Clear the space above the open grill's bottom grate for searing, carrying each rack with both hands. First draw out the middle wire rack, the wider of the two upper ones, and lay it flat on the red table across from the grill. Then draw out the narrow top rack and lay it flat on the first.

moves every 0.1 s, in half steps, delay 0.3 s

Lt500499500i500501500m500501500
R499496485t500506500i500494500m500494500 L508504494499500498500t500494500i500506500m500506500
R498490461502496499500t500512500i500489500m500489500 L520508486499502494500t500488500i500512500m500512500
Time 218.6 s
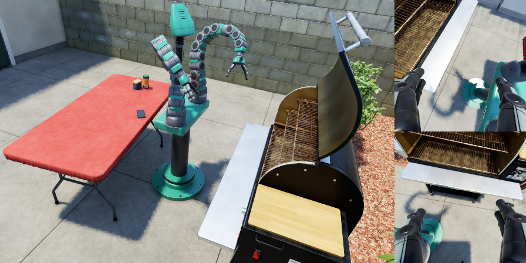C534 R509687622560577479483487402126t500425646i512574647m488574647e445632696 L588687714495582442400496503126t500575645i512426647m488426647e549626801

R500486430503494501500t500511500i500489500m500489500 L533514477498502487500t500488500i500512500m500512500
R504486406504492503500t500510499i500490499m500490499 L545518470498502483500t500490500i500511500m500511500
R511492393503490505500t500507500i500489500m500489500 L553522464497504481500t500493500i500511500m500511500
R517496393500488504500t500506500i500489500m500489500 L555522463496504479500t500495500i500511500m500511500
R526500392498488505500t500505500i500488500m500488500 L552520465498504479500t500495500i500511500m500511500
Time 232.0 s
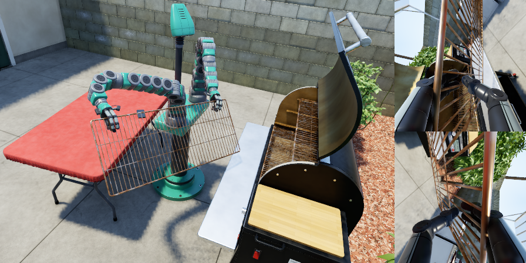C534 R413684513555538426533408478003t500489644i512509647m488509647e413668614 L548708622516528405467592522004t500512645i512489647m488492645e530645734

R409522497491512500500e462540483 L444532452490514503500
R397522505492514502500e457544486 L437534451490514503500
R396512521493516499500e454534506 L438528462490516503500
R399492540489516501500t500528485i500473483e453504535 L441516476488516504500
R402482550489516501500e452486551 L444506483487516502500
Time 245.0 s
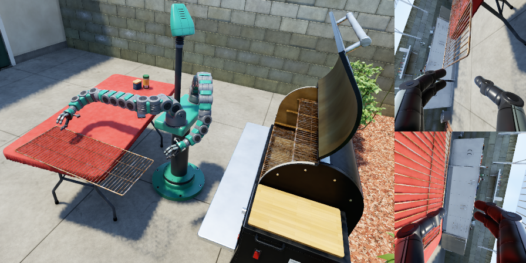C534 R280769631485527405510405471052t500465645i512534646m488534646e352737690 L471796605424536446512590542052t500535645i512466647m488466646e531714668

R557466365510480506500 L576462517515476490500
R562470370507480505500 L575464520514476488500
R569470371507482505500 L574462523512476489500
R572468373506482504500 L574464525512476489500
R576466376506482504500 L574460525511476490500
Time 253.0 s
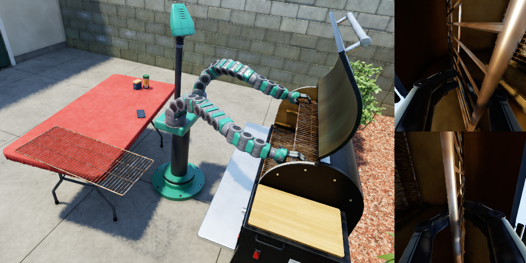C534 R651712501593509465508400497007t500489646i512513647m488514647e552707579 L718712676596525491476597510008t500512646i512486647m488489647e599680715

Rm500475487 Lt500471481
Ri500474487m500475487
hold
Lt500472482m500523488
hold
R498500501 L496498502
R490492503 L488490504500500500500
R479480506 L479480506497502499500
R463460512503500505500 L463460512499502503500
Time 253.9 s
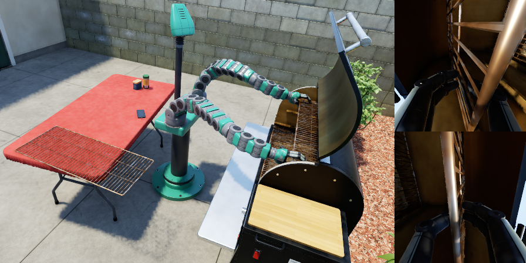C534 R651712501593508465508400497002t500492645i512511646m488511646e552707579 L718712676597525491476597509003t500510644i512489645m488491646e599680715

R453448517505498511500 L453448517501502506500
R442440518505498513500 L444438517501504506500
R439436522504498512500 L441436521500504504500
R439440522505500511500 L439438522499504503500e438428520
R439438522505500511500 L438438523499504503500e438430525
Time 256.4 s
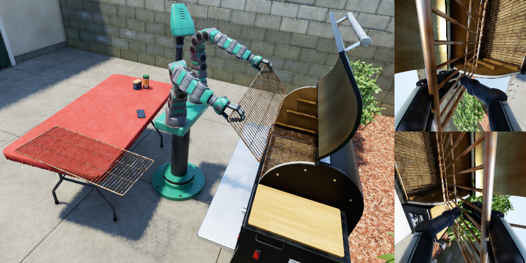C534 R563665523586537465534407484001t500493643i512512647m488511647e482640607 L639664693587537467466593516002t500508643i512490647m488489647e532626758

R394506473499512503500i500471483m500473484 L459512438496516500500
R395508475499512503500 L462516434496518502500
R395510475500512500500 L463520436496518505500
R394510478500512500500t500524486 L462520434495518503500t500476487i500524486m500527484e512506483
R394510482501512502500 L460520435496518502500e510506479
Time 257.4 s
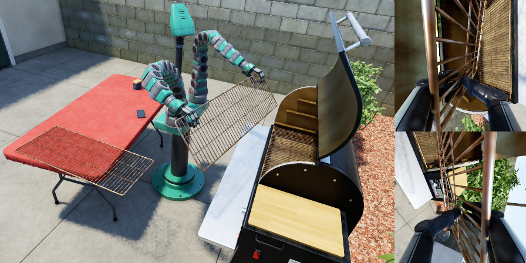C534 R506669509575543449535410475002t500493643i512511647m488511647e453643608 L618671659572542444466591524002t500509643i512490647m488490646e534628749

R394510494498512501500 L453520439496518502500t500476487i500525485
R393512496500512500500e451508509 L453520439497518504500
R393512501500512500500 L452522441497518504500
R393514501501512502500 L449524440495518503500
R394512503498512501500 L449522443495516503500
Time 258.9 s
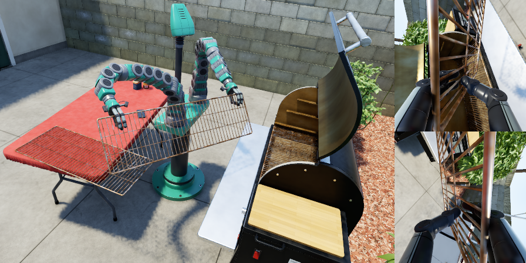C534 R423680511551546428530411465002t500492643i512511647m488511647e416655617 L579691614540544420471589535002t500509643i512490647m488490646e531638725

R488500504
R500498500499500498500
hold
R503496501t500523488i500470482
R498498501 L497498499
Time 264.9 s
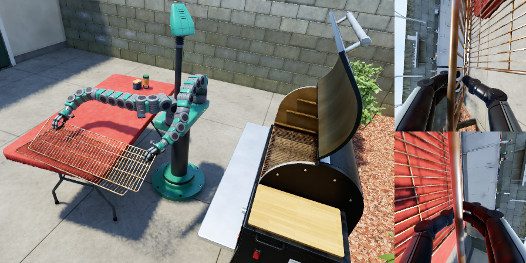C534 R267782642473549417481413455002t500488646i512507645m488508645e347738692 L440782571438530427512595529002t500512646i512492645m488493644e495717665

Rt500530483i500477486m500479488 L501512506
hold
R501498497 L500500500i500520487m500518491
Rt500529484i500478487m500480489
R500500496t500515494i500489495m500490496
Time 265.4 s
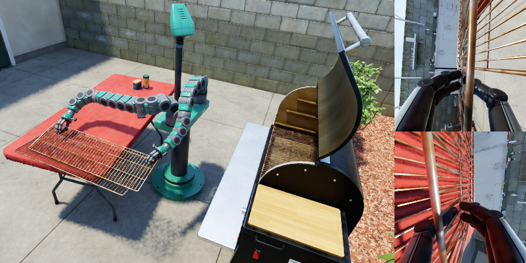C534 R268791646475552418480415452002t500487647i512506644m488506644e347744694 L442791574437530428512595529002t500514646i512495643m488495643e496722665

Rt500499500i500499500m500499500 Lt500470483i500520488
Ri500501500m500501500
Rt500499499i500502500m500502500
Rt500500499i500503500m500503500
Rt500499499i500504500m500504500 Lt500469482i500519488m500517491
Rt500496499i500507501m500507501
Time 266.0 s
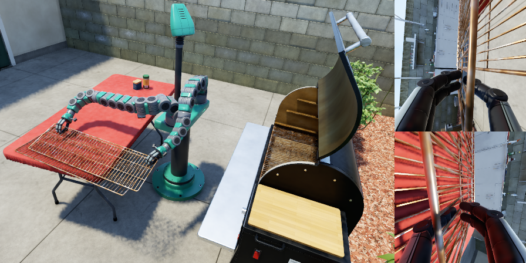C534 R268791646475552418480415452006t500484647i512506645m488507645e347744694 L442791574437530429513595529002t500514646i512495643m488495643e496723665

Rt500497498i500508501m500507501
Rt500499498i500507502m500506502
Rt500502498
R507498510499500498500t500497498i500508501m500508501 Li500518489m500517492
R514496524499498498500t500491498i500512500m500513500
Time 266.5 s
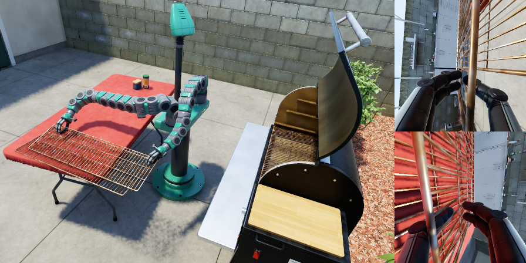C534 R268791646475552418480415452018t500478647i512513645m488513645e347744694 L442791574437531429513595529002t500514646i512495643m488494643e496723665

R524492542497496499500t500484498i500516500m500517500
R532492553496496500500t500486499
R537490564495496498500t500490499e518488545 L501500502
R540490565496494497500t500495500m500503500e512474550 L501506502i500517491m500516493
R541478544491492500500t500499500e513464543 L499516503
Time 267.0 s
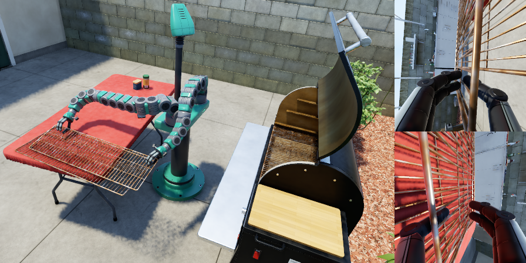C534 R271791650476551417480414452041t500468644i512527646m488527647e349743696 L442791574437531429513595529002t500514646i512495643m488494644e496723665

R541464506485492501500t500504501e516466523 L500524504
R539456485481492503500t500506502e515466512 L502530504503502501500t500467480i500513493m500517492
R535456480481492503500e513458516 L502530504
R529462483484494504500e508464516 L502526504501502502500
R524468486487494502500e507478510 L502522504
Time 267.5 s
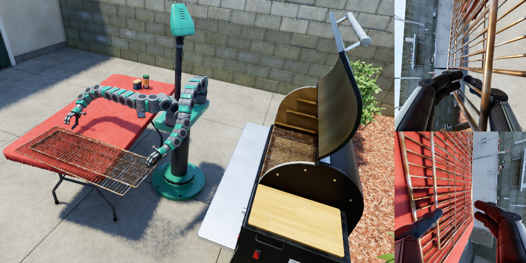C534 R282785661480545413483411458057t500459644i512534646m488534647e354737706 L442795575437530429513595529002t500515647i512497642m488494644e497726664

R514482493492496502500t500501500e505492506 L502518504503502501500
R505494497 L501512502t500466479
hold
Li500512494m500516493
R500500500 L499496503
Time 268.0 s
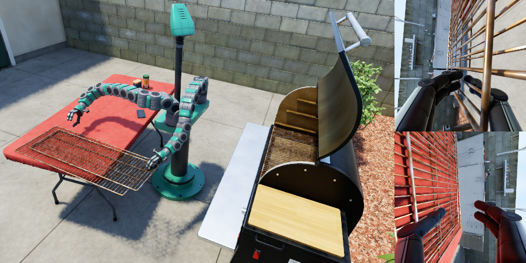C534 R289776657483532407487406470052t500464646i512534646m488534647e357729709 L442802576436530429512595529002t500515647i512497642m488494644e499732663

hold
hold
hold
Lt500466478i500511495
hold
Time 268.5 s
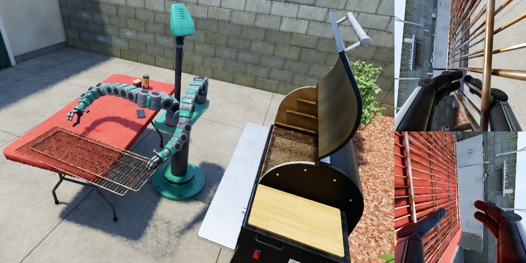C534 R289776657483532407488405470052t500465646i512534646m488534647e357729709 L442803576436530429512595529002t500515647i512497642m488494644e499733662

hold
L498500501504500498500t500474486i500508497m500511496
Lt500492497i500502499m500503499
Lt500501500i500499500m500499500
Lt500501500
Lt500500499i500497500m500497500
Lt500499499i500496500m500496500
Lt500502498i500492501m500492501
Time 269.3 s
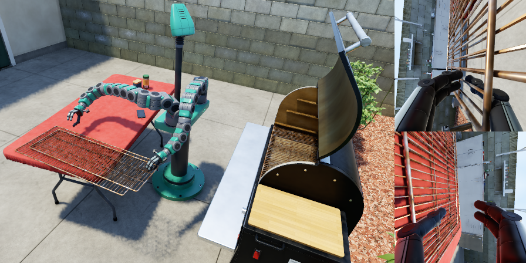C534 R289776657483532407488405470052t500465646i512534646m488534647e357729709 L442804576436531430513594530006t500519647i512497642m488494644e498733663

Lt500503498i500488503m500489502
Li500488503m500490502
Lt500500498i500491503
L505502502t500501498i500492502m500494501
L521502505t500507499i500489501m500490501
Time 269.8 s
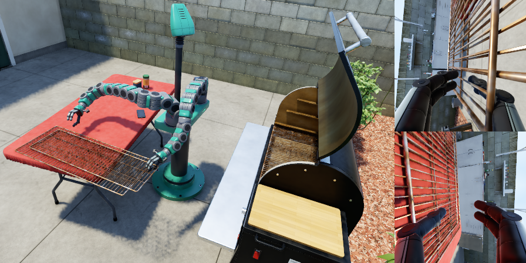C534 R289776657483532407488405470052t500465646i512534646m488534647e357729709 L442803576436531430513595530021t500524646i512487644m488485645e498732663

L541502510t500514499i500486500m500486500
L565502518500498500500t500510500m500488500
L583502523t500505501i500493500
L591502523
L586500524500500500500
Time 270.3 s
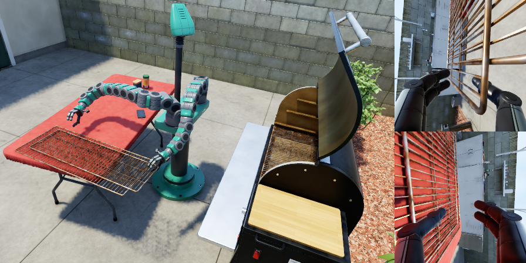C534 R289776657483532407488405470052t500465646i512534646m488534647e357729709 L448803577436531430513594530045t500533644i512471646m488471646e501731663

L574502523
L557504516
L530502507500500500500
hold
hold
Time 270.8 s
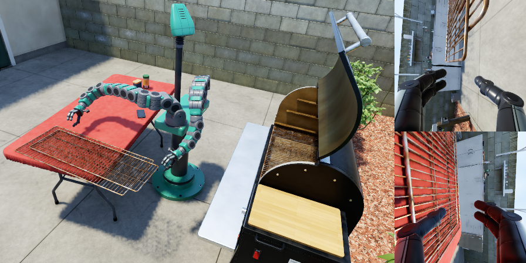C534 R289776657483532407488405470052t500465646i512534646m488534647e357729709 L469804583437532429513594531052t500535645i512467646m488466646e515727665

R500500496i500501500
R503502476504496494500t500494500i500506500m500506500 L500500500
R508504449509492487500t500488500i500512500m500512500 L502498499
R514506421513490482500t500484500i500516500m500517500 L504498498
R520506402519488479500t500482500i500518500m500518500 L504498500500498500500
R525506391522488477500t500486500i500514500m500514500e483458419 L506500499
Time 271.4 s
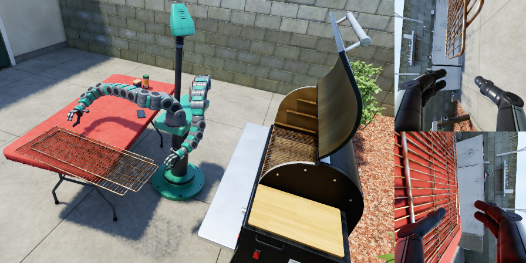C534 R289776655485533407486406469054t500464646i512535646m488535647e356729707 L472804584437532429513594531052t500535645i512467646m488466646e518727665

R528506392523488479500i500509500e485456418 L504500498
R533504393524490481500e490458418 L505498497
R539506395524490481500e494460413 L504498498
R544504397525490483500e499462411 L504498498
R547502398526492485500e510476401 L504498498
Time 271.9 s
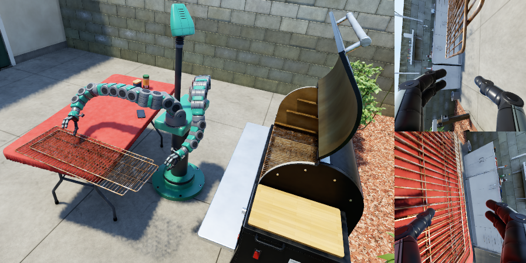C534 R295778630502549413474416452097t500442646i512556647m488556647e352721689 L473803583438532428512594531052t500535645i512467646m488466646e518727665

R550502400526492485500 L506498499500498500500
R556504402525492487500 L506498499
R560502407526494489500 L504498498
R566502408527494491500 L505500497
R569504411528496493500 L505500497
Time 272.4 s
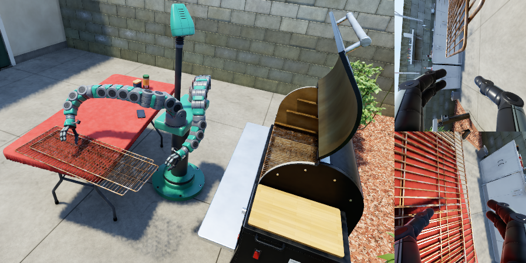C534 R306780604518566427467434433099t500441646i512558647m488557647e353713664 L474803583438532428512594531052t500535645i512467646m488466646e519726665

R571504415527496495500 L506498499
R576500416525496496500e536458417 L504496500499498498500
R579500422526496498500e540458419 L505498497
R583502424527496500500 L504498498
R584502428525498501500 L504498500
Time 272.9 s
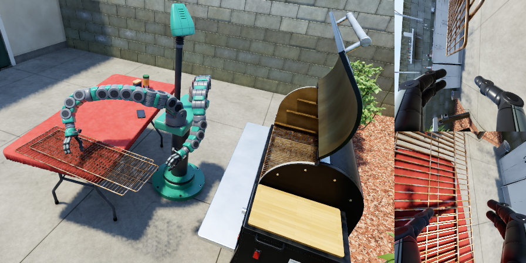C534 R324781580527579445466455418099t500441646i512558647m488557647e360703641 L475803582439532428512594531052t500535645i512467646m488466646e520726665

R588500430524498503500
R593500432522498504500 L502500499
R594502438523498506500
R594502443522500509500
R599502447521500510500
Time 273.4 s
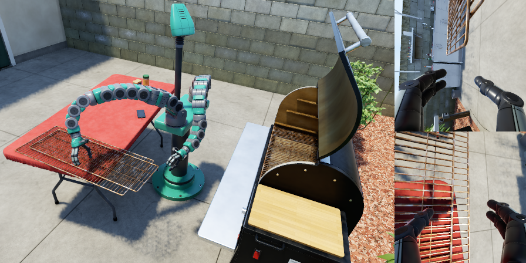C534 R346782560528590466468475409099t500441646i512558647m488557647e373694619 L476802582440532427513594531052t500535645i512467646m488466646e520725665

R602504453521500510500 L500500500498500501500
R605506455522500511500
R606508457521500514500 L498500501
R607508463520500517500
R609512471518500518500
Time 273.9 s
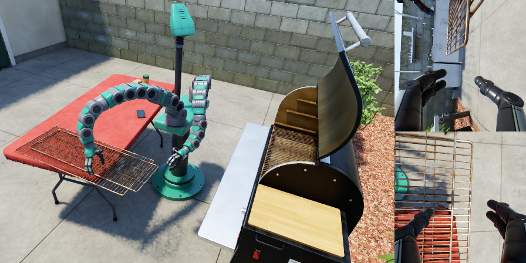C534 R371783546521597485470492405099t500441646i512558647m488557647e393687600 L476802582440531427512594530052t500535645i512467646m488466646e520726665

R610510478516500519500
R611508480514500520500
R612502481511500521500
R614500487509500522500e631498476
R614498494509500522500
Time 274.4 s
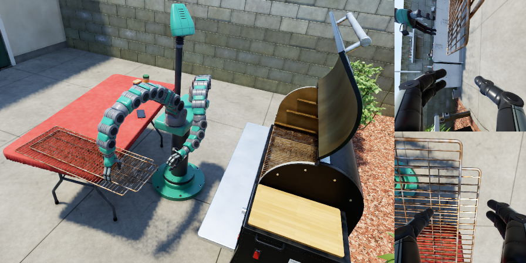C534 R399785538506600502470504405099t500441646i512558647m488557647e421683584 L476802582440531427512595530052t500535645i512467646m488466646e520726665

R617502501509500522500
R619502505506500524500
R611504511505500527500
R607516515503500528500 L500500500
R592528518500500527500
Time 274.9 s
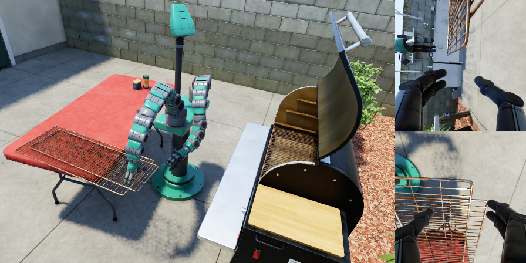C534 R429785535486598511469506405099t500441646i512558647m488557647e455682578 L476802582440531427512595530052t500535645i512467646m488466646e520726665

R556524512500500518500
hold
R501502502
hold
hold
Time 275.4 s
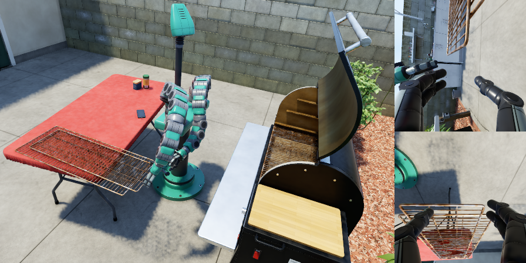C534 R452789538463592512468499405099t500441646i512558647m488557647e487687580 L476802582440531427512595530052t500535645i512467646m488466646e520726665

hold
hold
L502500499
hold
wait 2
R495536503
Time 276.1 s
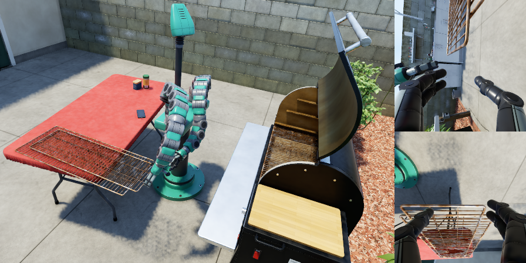C534 R452790538464592512468500405099t500441646i512558647m488557647e487687579 L477802582439531427512595530052t500535645i512467646m488466646e520726665

R488572506
R484584508
R483570506
R476550510
R465534515e482522505
R456516520
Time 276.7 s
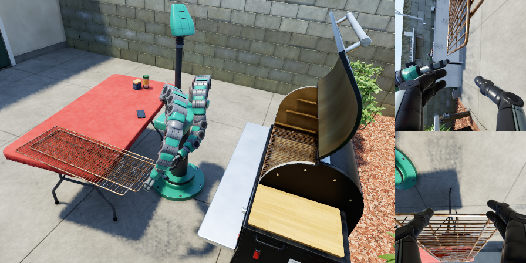C534 R450801539464592513468501405099t500441646i512558647m488557647e485695577 L477802582439531427512595530052t500535645i512467646m488466646e520726665

R449504524
R446500530501498502500
R435500535
R433498536 L500500500
R431498537501502502500
